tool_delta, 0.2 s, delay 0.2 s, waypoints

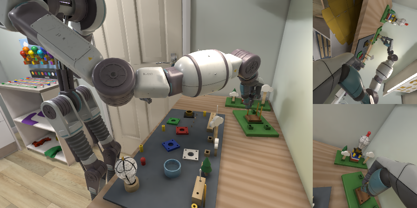R 400 325 676, 9 99 5, 83 -11 55, 0, tips 21 48 153, 25 68 155, 9 55 79. L -97 269 869, 10 -62 -77, -60 -66 45, 119, tips 21 14 152, 30 -130 154, 6 -130 154. Base. Camera 415, -3 40 92, 100 7 0

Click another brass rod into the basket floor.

R500499504t502511496i502489497m500501500 L500500500t500500500 B500500500
